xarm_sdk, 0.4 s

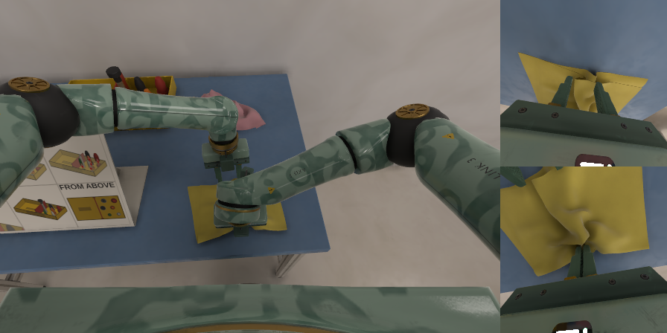R 304 21 25, 15 0 -99, 6 -100 0, 2. L 426 57 41, -20 -3 -98, 16 -99 0, 42. Base. Head 0 57. Camera 110 0 593, 54 0 -84, 0 -100 0
right.set_servo_cartesian([304.2, 20.8, 25.4, 179.8, -8.5, 3.5])
right.set_gripper_position(16)
left.set_servo_cartesian([425.9, 56.7, 40.6, -180.0, 11.4, 9.3])
left.set_gripper_position(321)
base.move(0.0, 0.0, 0.0)
head.move(-0.1, 57.2)

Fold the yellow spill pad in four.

right.set_servo_cartesian([304.1, 21.0, 25.4, 179.8, -8.4, 3.5])
right.set_gripper_position(0)
left.set_servo_cartesian([429.6, 54.8, 40.7, -180.1, 9.8, 9.1])
